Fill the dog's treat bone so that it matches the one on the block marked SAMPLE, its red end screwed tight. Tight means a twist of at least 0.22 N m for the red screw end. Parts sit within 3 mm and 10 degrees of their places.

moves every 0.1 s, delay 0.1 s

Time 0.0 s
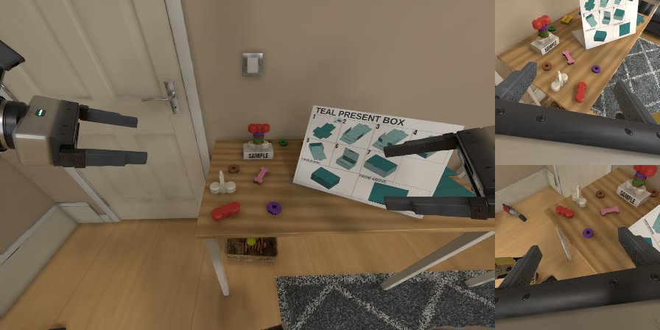C540 R555548302431556546547486587110e612577242 L448541320574544551551513415110e377561244

hold
B500500497
B500500491
B500500481
B500500471
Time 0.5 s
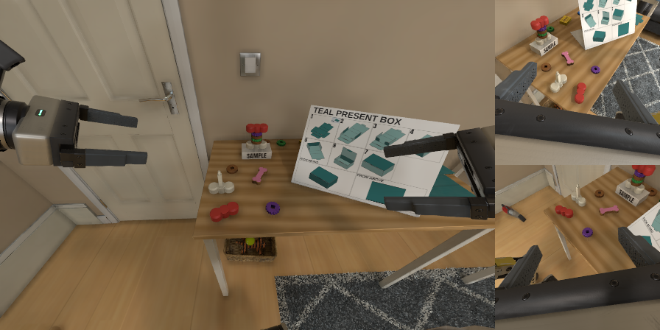C540 R555548302431556546547486587110e612577242 L448541320574544551551513415110e377561243

R501500500 L501500500 B500500461
B500500453
B500500445
B500500438
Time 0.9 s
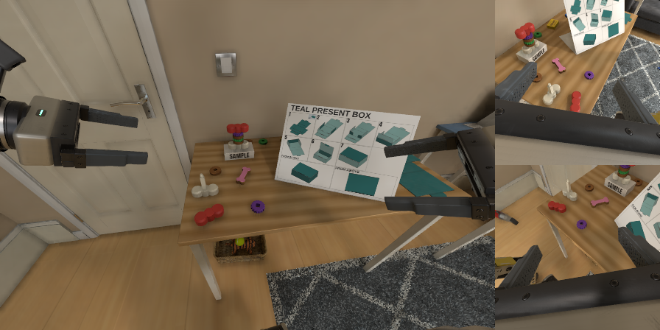C540 R555548302431556546547486587110e611577244 L448541320574544551551513415110e377561241

L501500501 B500500432
B500500427
R501500499 B500500423
B500500420
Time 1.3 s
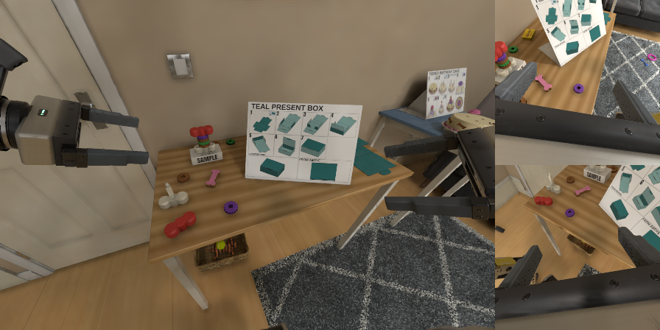C540 R555548302431556546547486587110e611577245 L448541320574544551551513415110e377561241

B500500417
B500500417
B500500417
B500500419
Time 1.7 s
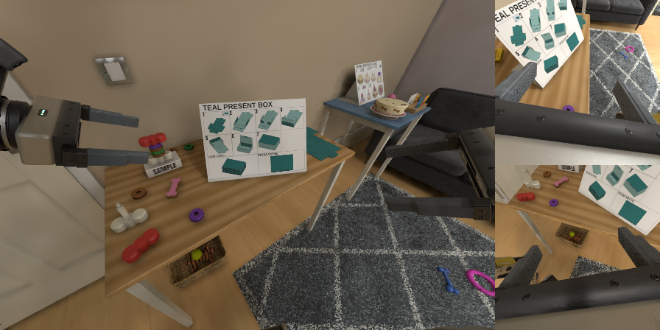C540 R556548302431556546547486587110e611578245 L448541320574544551551513415110e377561240

B500500422
B500500426
B500500431
B500500437
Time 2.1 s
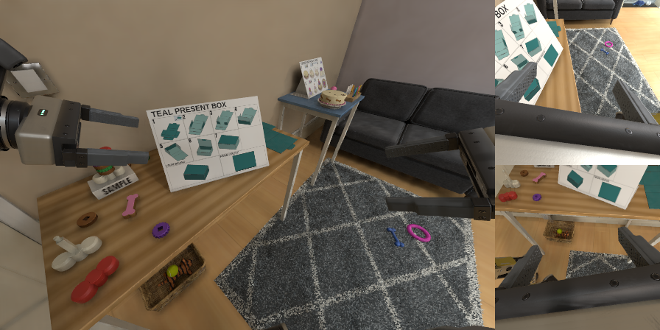C540 R556548302431556546547486587110e611578244 L448541320574544551551513415110e377561241

R499500501 B500500444
B500500452
L499500499 B500500461
B500500470
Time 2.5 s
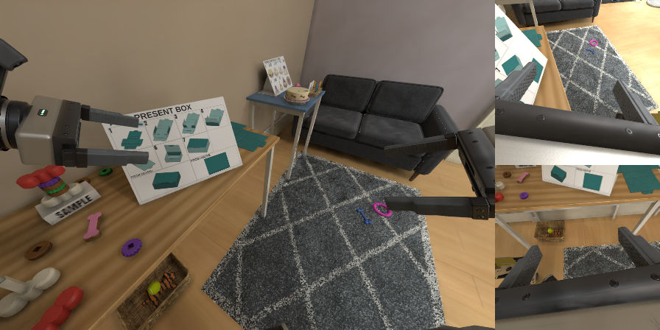C540 R555548302431556546547486587110e611577243 L448541320574544551551513415110e377561242

B500500479
R499500500 B500500488
L499500500 B503500498
B512500506
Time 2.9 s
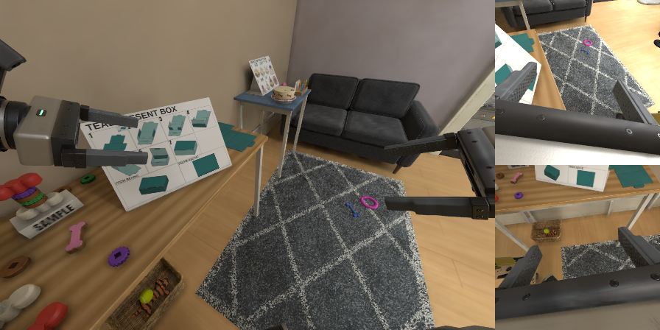C540 R555548302431556546547486587110e612577242 L448541320574544551551513415110e377561244

B526500512
B540501517
B551501522
B558501525
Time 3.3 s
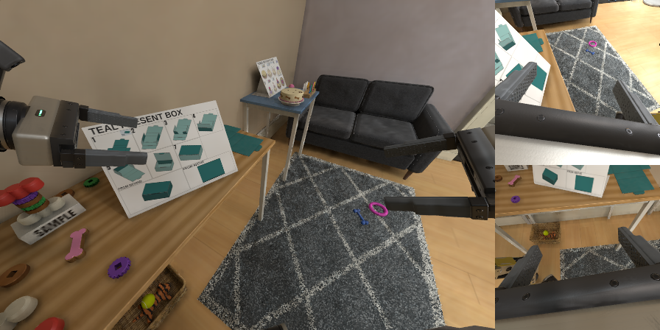C540 R555548302431556546547486587110e612577238 L448541320573544551551513415110e378561242

R499500501 L499500500 B562501527
B563502528
B561502527
L500500500 B555501525
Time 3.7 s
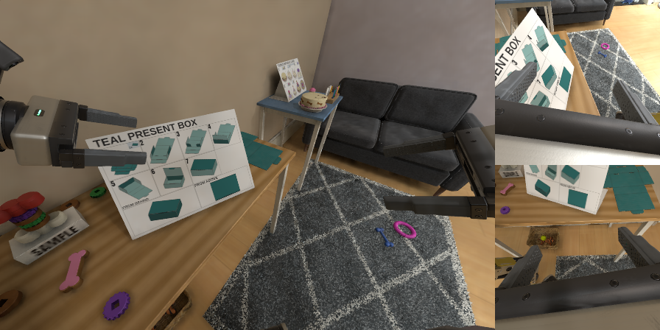C540 R555548302431556546547486587110e613577237 L447541320574544551551513415110e378561241

B547501521
R501500499 B536501516
B523501510
hold
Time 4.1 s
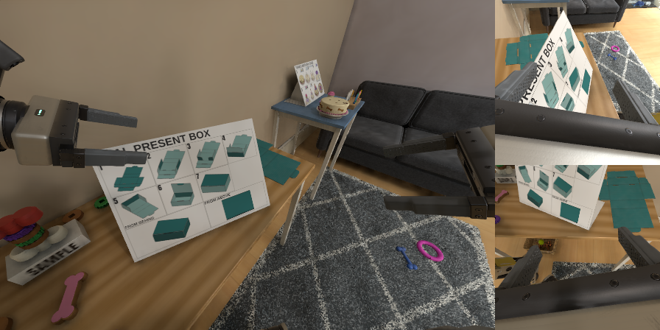C540 R555548302431556546547486587110e612577240 L448541320574544551551513415110e378561242

hold
hold
hold
L500501501
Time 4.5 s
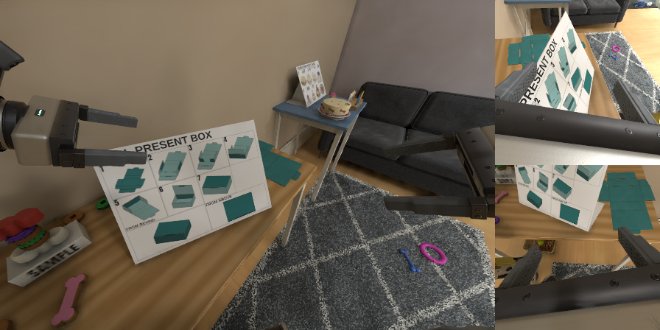C540 R555548302431556546547486587110e612577242 L448540320574544551551513415110e377561244

hold
hold
L479503501500503507460
L458506501500507514460
L446507501500508517476
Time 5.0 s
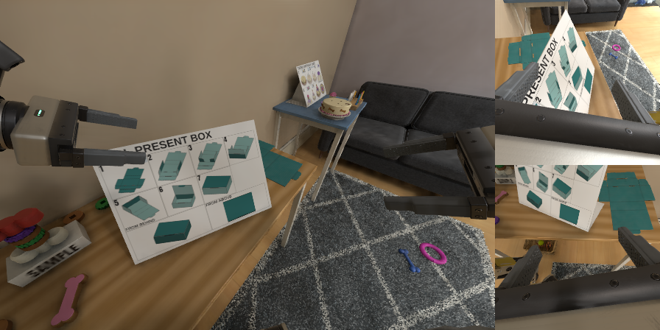C540 R555548302431556546547486587110e612577242 L445541320573547550549515414089e377560243

L446507502499509518500
L446509503499509519500
L448511504499509519500
L451516506500508519500
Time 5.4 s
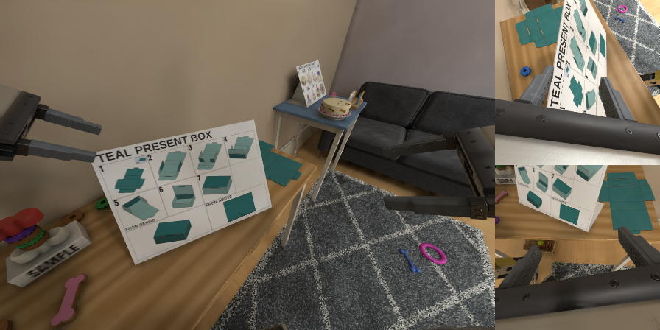C540 R555548302431556546547486587110e612577242 L422544321564565541533525409065e374554243

L455521509500508518500
L461529513499509518500
L466535516499509519500
L470540518500510519500
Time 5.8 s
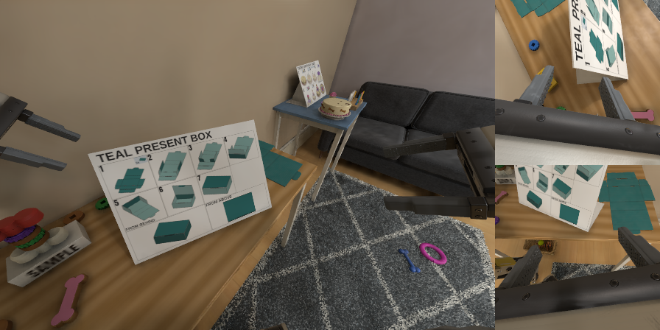C540 R555548302431556546547486587110e612577242 L403553325550580533514531406065e375550247

L472542517500510518500
L473542515499510518500
L472539511498510518500
L472536507497511517500
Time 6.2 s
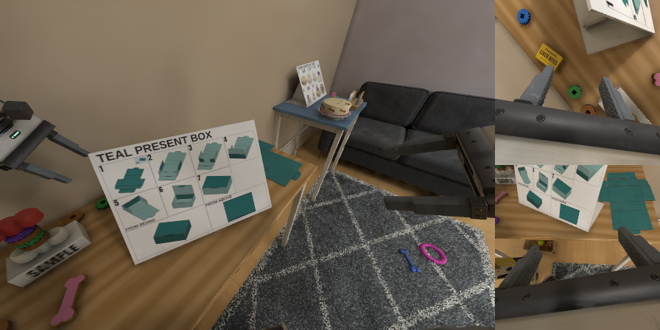C540 R555548302431556546547486587110e612577242 L391570331532591526491531405065e377551252

L471534503497512517500
L470532500496512516500
L470530498496512516500
L470529497496512516500
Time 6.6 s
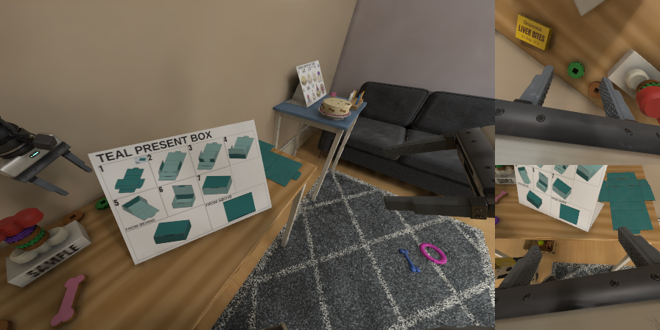C540 R555548302431556546547486587110e612577242 L378585333513598518469521407065e378551254

L470530496495512516500
L470529497495511515500
L473526498496510514500
L483515499498506509500
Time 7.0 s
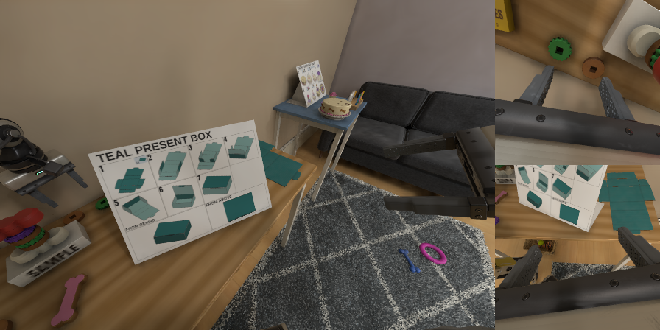C540 R555548302431556546547486587110e612577242 L366597332493599510450506414065e379552255

L494505499
hold
L500500500500500500500
hold
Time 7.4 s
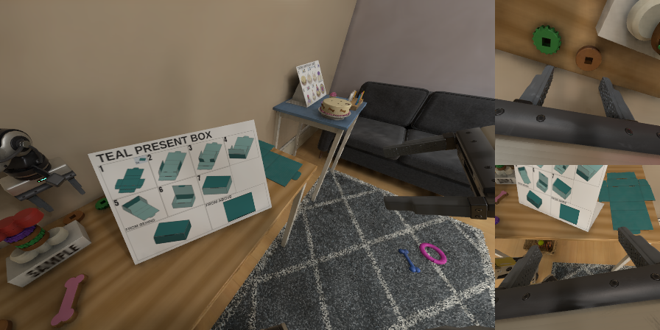C540 R555548302431556546547486587110e612577242 L361601331486599509445500417065e379553255

hold
L496516497500499500500
L492533493500498500500
L490540491500498500500
L492534493501498500500
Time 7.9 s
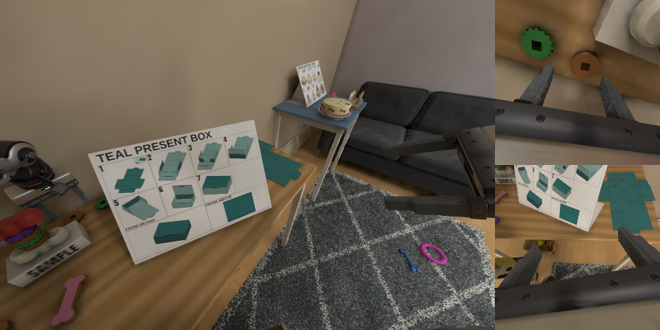C540 R555548302431556546547486587110e612577242 L359610330486599509446500416065e380555254

L495525496
L498517499
L500509500
hold
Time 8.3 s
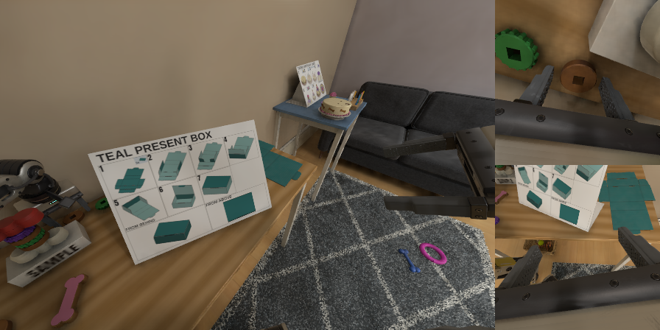C540 R555548302431556546547486587110e612577242 L357620328486599509447500415065e380559253

hold
hold
L500499500500500500460
L500499500500500500460
L500500500500500500460
